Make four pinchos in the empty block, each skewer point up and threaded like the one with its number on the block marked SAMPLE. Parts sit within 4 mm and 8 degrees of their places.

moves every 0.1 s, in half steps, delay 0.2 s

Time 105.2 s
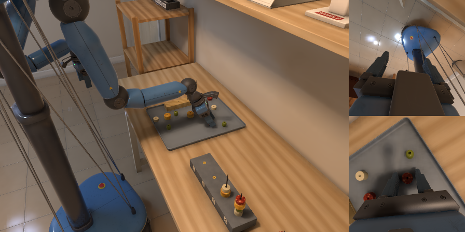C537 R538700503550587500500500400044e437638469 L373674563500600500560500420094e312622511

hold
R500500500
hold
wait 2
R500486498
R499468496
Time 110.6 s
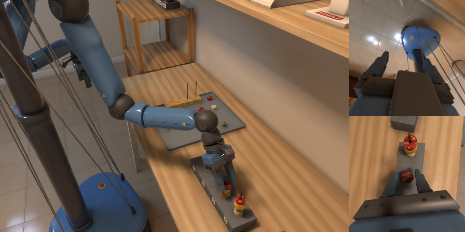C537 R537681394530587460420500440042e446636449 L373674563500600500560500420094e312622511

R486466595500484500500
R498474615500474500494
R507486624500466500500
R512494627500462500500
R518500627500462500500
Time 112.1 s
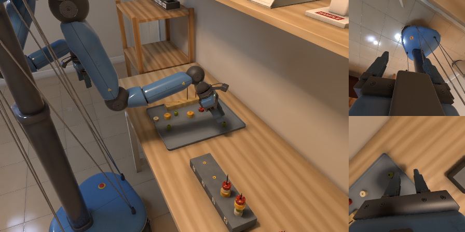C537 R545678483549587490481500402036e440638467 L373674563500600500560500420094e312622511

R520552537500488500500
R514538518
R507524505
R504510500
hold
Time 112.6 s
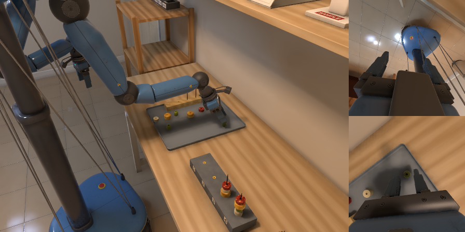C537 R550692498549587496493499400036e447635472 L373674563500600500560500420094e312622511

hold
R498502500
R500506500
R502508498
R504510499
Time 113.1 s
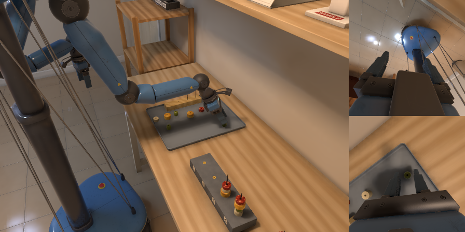C537 R551694499550587497493500400036e448635472 L373674563500600500560500420094e312622511

R504510500
R504510500
R504510500
R504508500
R502510500
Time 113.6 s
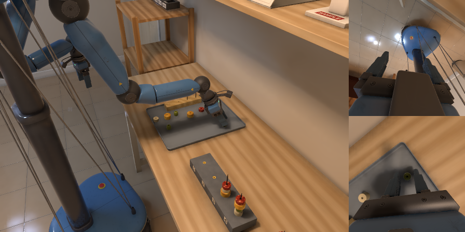C537 R552697499550587497493500400036e449635472 L373674563500600500560500420094e312622511

R502510498
R504510499
hold
R500502500
R500500500500500500482
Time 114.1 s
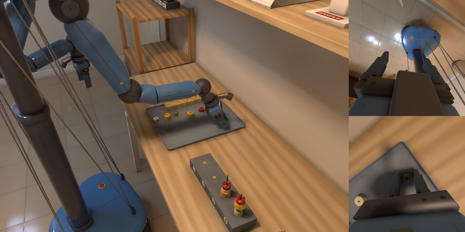C537 R553700498550587497493500400036e450634472 L373674563500600500560500420094e312622511

hold
hold
hold
hold
hold
R498486500
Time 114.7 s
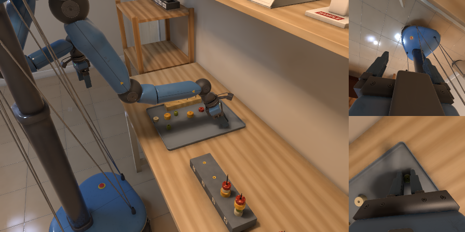C537 R553700498550587497493500400021e451634473 L373674563500600500560500420094e312622511

R497468496
R492444483500506498500
R484424464500512498500
R470418436500516500500
R459424412500520502500
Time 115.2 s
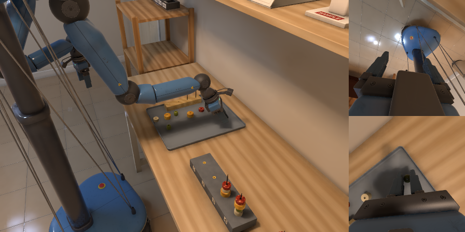C537 R552691496550586495490500400020e448635471 L373674563500600500560500420094e312622511

R452436397500524502500
R451446389500526500500
R448454385500530500500
R448460383498534500500
R449464379498536500500
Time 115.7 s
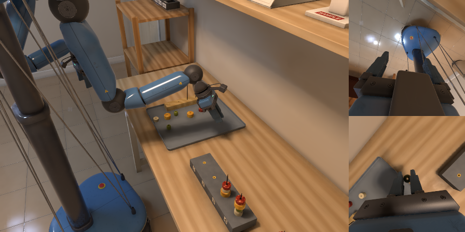C537 R540672470548587486470501405020e436639464 L373674563500600500560500420094e312622511

R449468379500538502500
R453470375500542502500
R459472374498544500500
R469478375498542500500
R483484381498536502500
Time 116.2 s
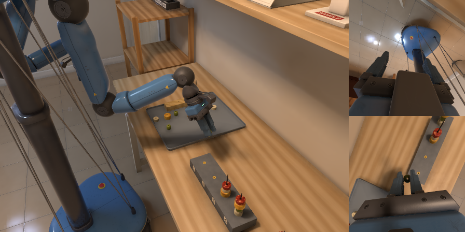C537 R526663437540587470438501421020e428640460 L373674563500600500560500420094e312622511

R499492399500526502500
R510498423500518500500
R514500449498510500500
R512500471
R505500489
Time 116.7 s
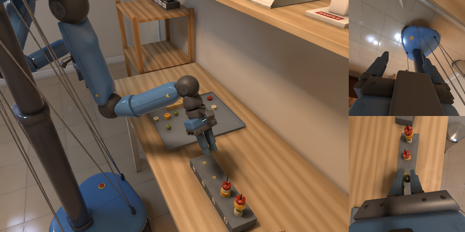C537 R524660410530587461420501440020e435639456 L373674563500600500560500420094e312622511

hold
hold
R500500500
R505500495
R519500476
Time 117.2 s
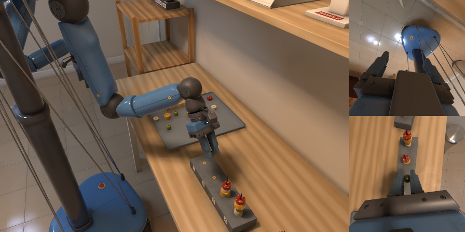C537 R525660408530587460420500440020e437638454 L373674563500600500560500420094e312622511

R536502456
R543504447
R541504445
R533506458
R521508474
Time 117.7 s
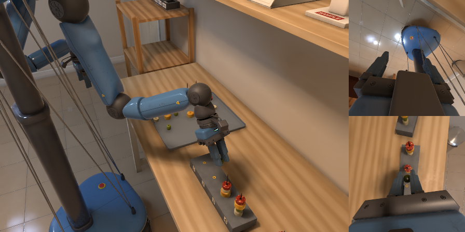C537 R533661398530587460420500440020e444636451 L373674563500600500560500420094e312622511

R510510487
R502514496
R500516500
R498520500
R500530500
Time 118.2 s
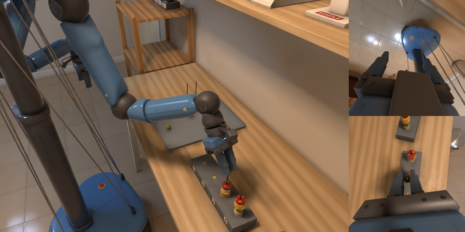C537 R537664393530587460420500440020e449634447 L373674563500600500560500420094e312622511

R500540500
R500544500
R500540500500500500514
R498528500
R498516500
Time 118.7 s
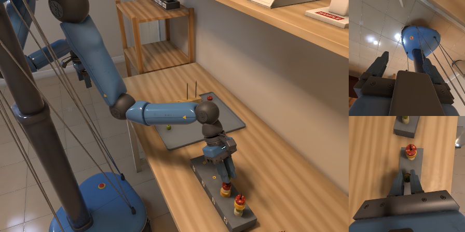C537 R537674393530587460420500440020e448635448 L373674563500600500560500420094e312622511

R500506500
hold
hold
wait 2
R493490509
R485480522
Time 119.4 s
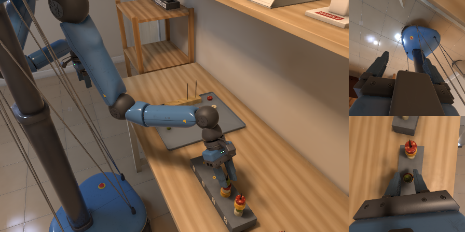C537 R537677393530587460420500440034e447635448 L373674563500600500560500420094e312622511

R472470543500498500500
R459464567500494500500
R454470591500484500500
R454480609500476500490
R455488617500474500500
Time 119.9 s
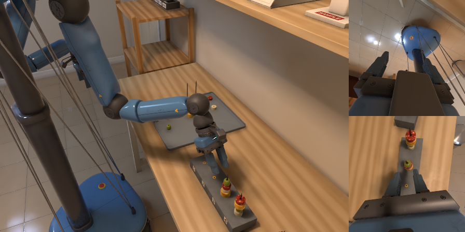C537 R530670405532586461422500437034e440638453 L373674563500600500560500420094e312622511

R459494622500472500500
R461500622500470500500
R461504622502468500500
R463506622502464502500
R462506624500462502500
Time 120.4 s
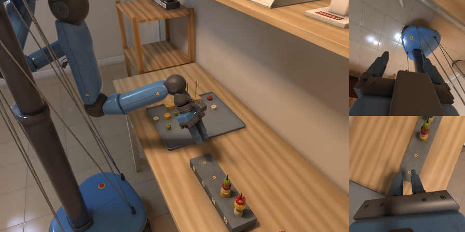C537 R520668434540586469439500421024e420640460 L373674563500600500560500420094e312622511

R462508624502462500500
R462510626502460500500
R462512626502458500500
R462512626502456500500
R462512626502456500500
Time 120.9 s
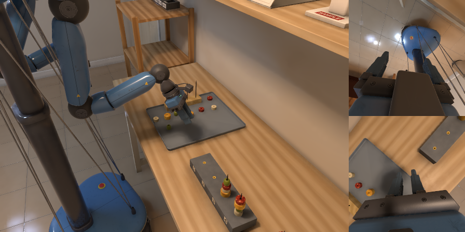C537 R509669468548587484470499405024e406640457 L373674563500600500560500420094e312622511

R464510628502456500500
R466512629502456500500
R468512629502458500500
R469512631500462500500
R476512630500466500500
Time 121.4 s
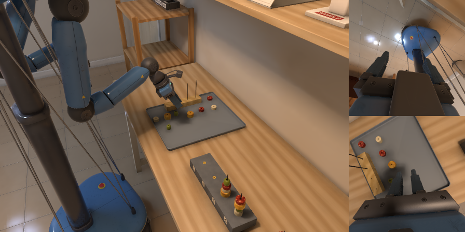C537 R498673506550586506513500401024e408639452 L373674563500600500560500420094e312622511

R489514624502472502500
R504516613502480502500
R521516589502486500500
R531514562502488500500
R530510536
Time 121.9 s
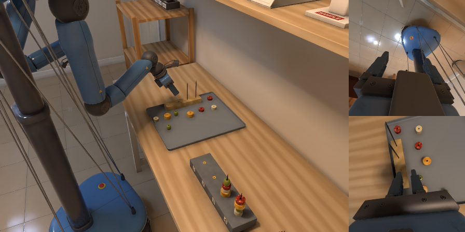C537 R494676536547587518536499407024e420640462 L373674563500600500560500420094e312622511

R522506517
R509502507
R502498502
hold
R500500500
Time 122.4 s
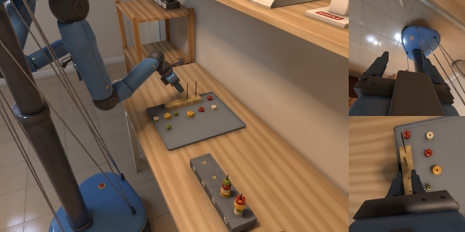C537 R500679545545587521541500409024e426640470 L373674563500600500560500420094e312622511

R504502502
R521510509
R540516517
R544514520
R534510516
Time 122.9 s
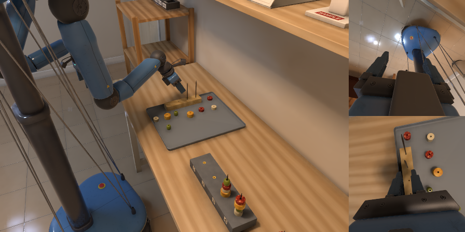C537 R503680547545587521541500409024e427639471 L373674563500600500560500420094e312622511

R519504508
hold
hold
R498500500500500500476
hold
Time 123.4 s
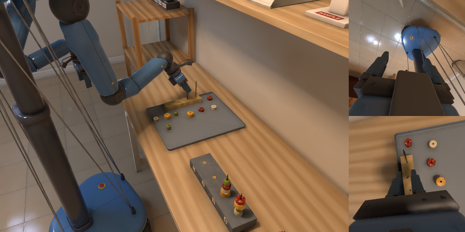C537 R510682550545587521541500409024e432638476 L373674563500600500560500420094e312622511

R500500500
hold
hold
hold
hold
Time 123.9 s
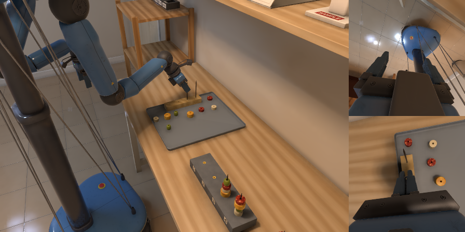C537 R510682549545587521541500409007e432638476 L373674563500600500560500420094e312622511

hold
R500492500
R500482500
R500466500
R500450500
R499436492
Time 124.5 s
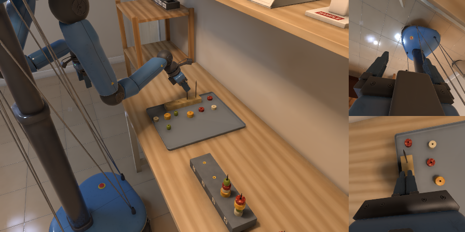C537 R509680549545587521541500409007e432638476 L373674563500600500560500420094e312622511

R501426478500504500500
R502430450500510500500
R504440420498516500500
R505456396498522500500
R505470380500524500500
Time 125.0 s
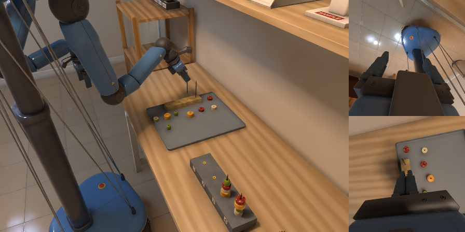C537 R510663544546586520538501408007e432638476 L373674563500600500560500420094e312622511

R504484372500526500500
R504492372498530500500
R504498372498534500500
R504502372498536500500
R504504370498538500500
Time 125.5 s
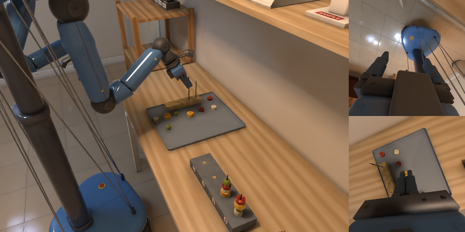C537 R511655515549587510519501402007e424640464 L373674563500600500560500420094e313622511

R504506370498538500500
R504508368498540500500
R504510368498542500500
R506512370500542500500
R506514370500542500500
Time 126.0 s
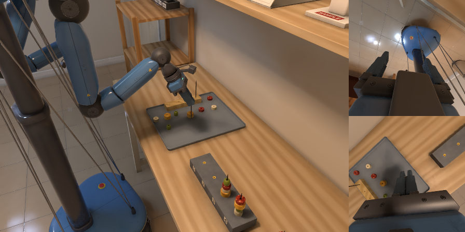C537 R512656480549587493485500401007e415640459 L373674563500600500560500420094e312622511

R508518370498542500500
R512522372498540500500
R517528381498534500500
R521532394498530500500
R525534416498522500500
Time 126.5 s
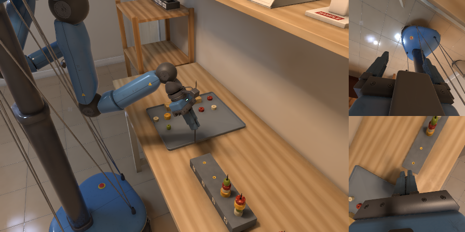C537 R514660441542587474446501416007e416640461 L373674563500600500560500420094e312622511

R524534440498514500500
R519528464
R512518483
R507508495
R502502498500502500500
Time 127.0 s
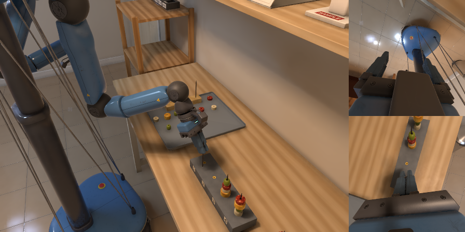C537 R519668421537587466432500427007e424640459 L373674563500600500560500420094e312622511

hold
hold
R518502484
R536504468
R538504467
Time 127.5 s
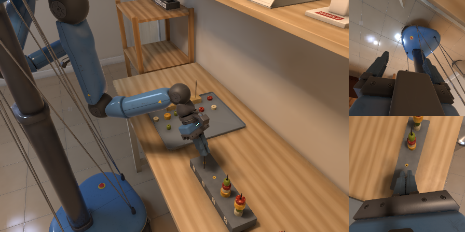C537 R520670420536587466431500427007e424640459 L373674563500600500560500420094e312622511

R532504474
R520506484
R509506493
R502508498
R500510500
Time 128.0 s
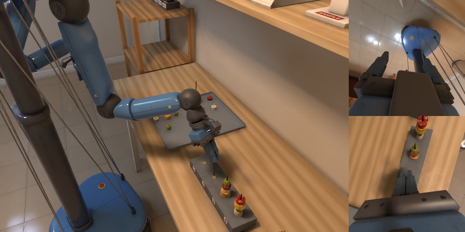C537 R529671413536587466431500427007e433639456 L373674563500600500560500420094e312622511

R500514500
R500514500
R500508500
hold
hold
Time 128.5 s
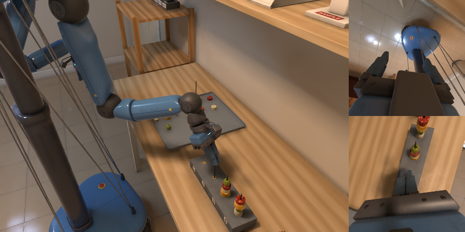C537 R529675412536587466431500427007e433639456 L373674563500600500560500420094e312622511

R500518500
R500534500500500500527
R500528500
R500516500
hold
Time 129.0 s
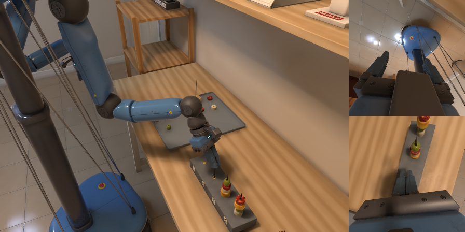C537 R529679412536587466431500427007e433639456 L373674563500600500560500420094e312622511

hold
hold
hold
hold
R491490509
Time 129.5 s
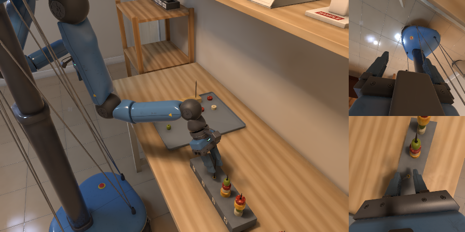C537 R529681412536587466431500427034e432639456 L373674563500600500560500420094e312622511

R483478522500498500500
R474466549500496500500
R466460578500490500500
R470468607500478500500
R480480627500466500510
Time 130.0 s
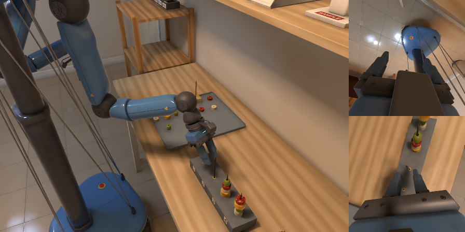C537 R525675420537587467433500426034e428640458 L373674563500600500560500420094e312622511

R491490634500460500500
R497498639500458500500
R501504639500458500500
R503508639502458500500
R503510639502460500500
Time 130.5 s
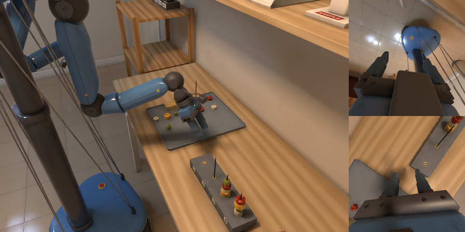C537 R521671456546586480461500408044e417640460 L373674563500600500560500420094e312622511

R503510639502462500500
R505512640502462500500
R507516640500464500500
R507522638500468500500
R507528634502472500500
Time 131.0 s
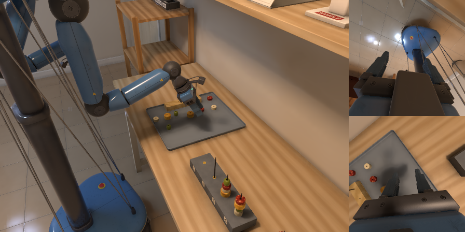C537 R522674494550586498496500400044e420640461 L373674563500600500560500420094e312622511

R510540626502476500500
R514550613502478500500
R514556584502482500500
R513556554502488500500
R511544528
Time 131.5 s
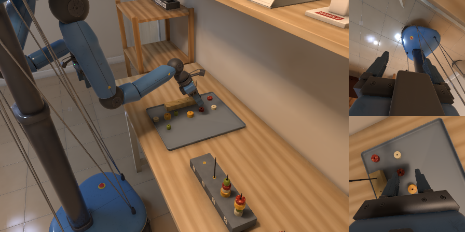C537 R524685527549586509520499402044e432639471 L373674563500600500560500420094e312622511

R507528511502496500500
R504512502500498500500
hold
R500500500
hold
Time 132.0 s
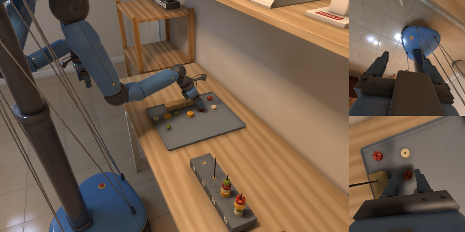C537 R526694532549587512524500403044e436638475 L373674563500600500560500420094e312622511

R502502500
R508514501
R512526501
R510530501
R504526500500500500484
R500516500
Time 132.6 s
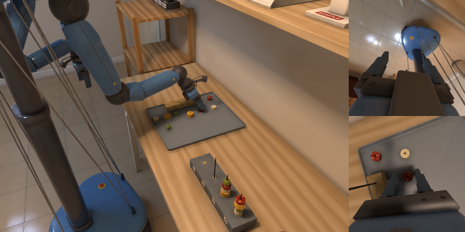C537 R528697533549587512524500403044e438637476 L373674563500600500560500420094e312622511

R500506502
hold
R498500500
hold
hold
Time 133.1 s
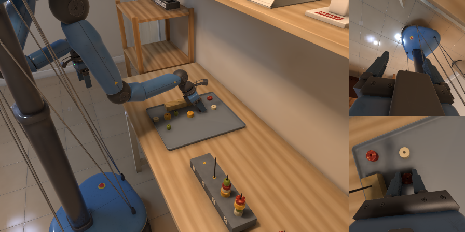C537 R529701533549587512524500403029e439637476 L373674563500600500560500420094e312622511

hold
hold
R500486498
R499468496
R496444481500506500500
R493426463500512500500
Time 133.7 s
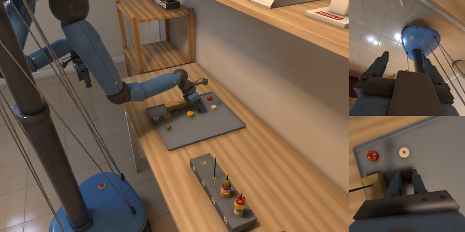C537 R528699532549587512524500403029e438637476 L373674563500600500560500420094e312622511

R488422434500516500500
R483428407500520500500
R477440390500522500500
R476450382500526500500
R477460376500530500500
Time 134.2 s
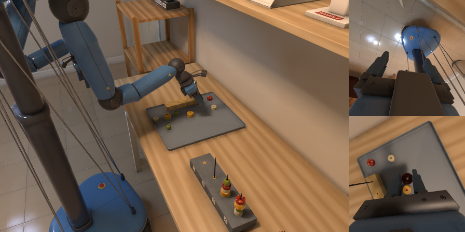C537 R525680516550587505510500401029e431639469 L373674563500600500560500420094e312622511

R477466374498534500500
R475468374498538500500
R473472374498538500500
R474474370498540502500
R476474368500544502500
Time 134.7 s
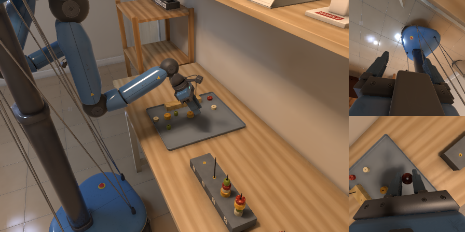C537 R518669482549586491480501402029e419640460 L373674563500600500560500420094e312622511

R480476369500548500500
R482478371498550500500
R489482376498546500500
R501484383498540500500
R512492403498530502500
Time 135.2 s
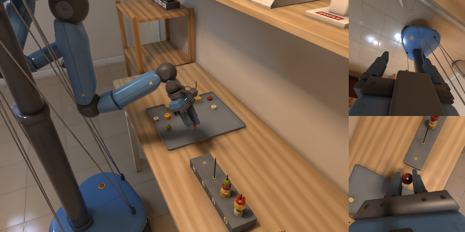C537 R513663450542587473445501417029e414640460 L373674563500600500560500420094e312622511

R521498426498520502500
R520502452498510500500
R515502474
R507500489
hold
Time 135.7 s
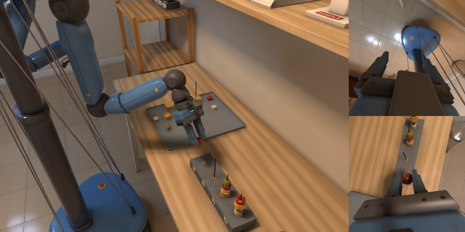C537 R516661427534587464427500432029e423640460 L373674563500600500560500420094e312622511

hold
hold
R523502481
R543502459
R551502450
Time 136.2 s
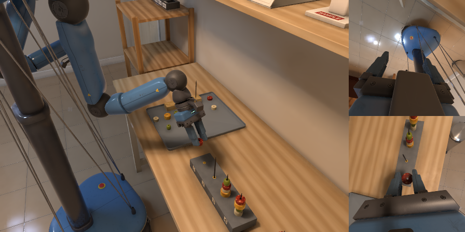C537 R517661425534587463427500432029e424640460 L373674563500600500560500420094e312622511

R548504454
R537506464
R523508477
R511512489
R504514497
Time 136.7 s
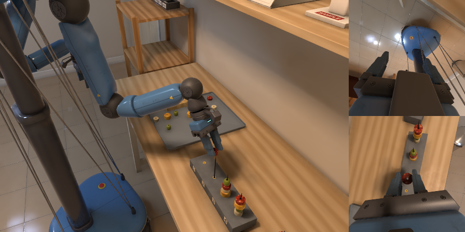C537 R529662414534587463427500432029e436639456 L373674563500600500560500420094e312622511

R500516500
R500522500
R500540498
R499560496
R499568496
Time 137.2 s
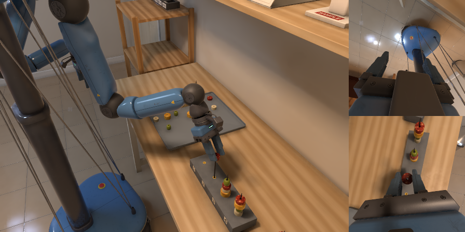C537 R530668412534587463427500432029e437639455 L373674563500600500560500420094e312622511

R498568498
R500566500
R500562500500500500513
R500542500
R500520500
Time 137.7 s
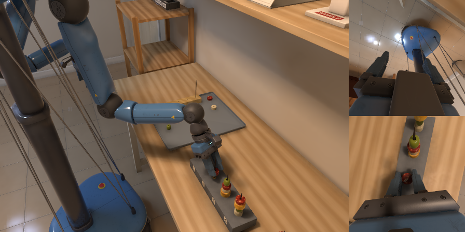C537 R530687412534587463427500432029e434639456 L373674563500600500560500420094e312622511

hold
hold
hold
hold
hold
